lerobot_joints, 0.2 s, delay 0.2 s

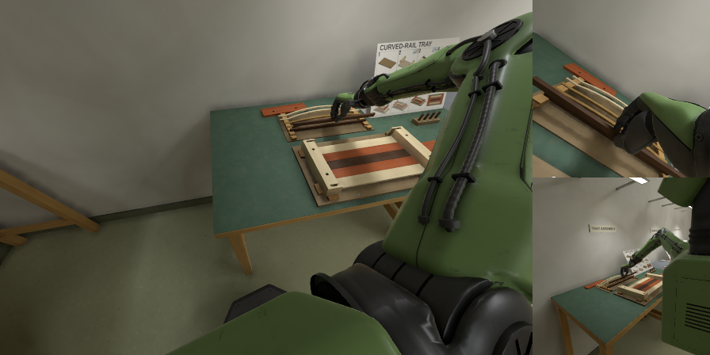R joints -49 127 71 9 135, 603 -546 80, 17 -2 -99, 97 -18 17, 4, tips 15 39 124, 24 57 125, 6 57 125, -10 38 59. Torso joints 611. Base. Head -23 52. Camera 120 -30 500, 57 -24 -78, -39 -92 0
{"j1.pos": -49.1, "j2.pos": 126.7, "j3.pos": 71.5, "j4.pos": 9.3, "j5.pos": 134.5, "grip.pos": 4, "thumb_x.pos": 15.0, "thumb_y.pos": 38.6, "thumb_z.pos": 123.6, "index_x.pos": 23.8, "index_y.pos": 57.1, "index_z.pos": 125.0, "middle_x.pos": 5.7, "middle_y.pos": 57.2, "middle_z.pos": 124.7, "ring_x.pos": -10.0, "ring_y.pos": 38.0, "ring_z.pos": 58.9, "t1.pos": 610.9, "forward.pos": 0.0, "left.pos": 0.0, "turn_left.pos": 0.0, "pan.pos": -22.9, "tilt.pos": 51.5}

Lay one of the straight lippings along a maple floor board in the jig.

{"j1.pos": -49.5, "j2.pos": 126.8, "j3.pos": 71.9, "j4.pos": 8.5, "j5.pos": 134.7, "grip.pos": 0, "thumb_x.pos": 16.2, "thumb_y.pos": 50.1, "thumb_z.pos": 119.7, "index_x.pos": 22.6, "index_y.pos": 51.1, "index_z.pos": 123.0, "middle_x.pos": 5.5, "middle_y.pos": 51.5, "middle_z.pos": 122.2, "ring_x.pos": -10.0, "ring_y.pos": 38.3, "ring_z.pos": 58.5, "t1.pos": 658.7, "forward.pos": 0.0, "left.pos": 0.0, "turn_left.pos": 0.0, "pan.pos": -22.9, "tilt.pos": 51.5}
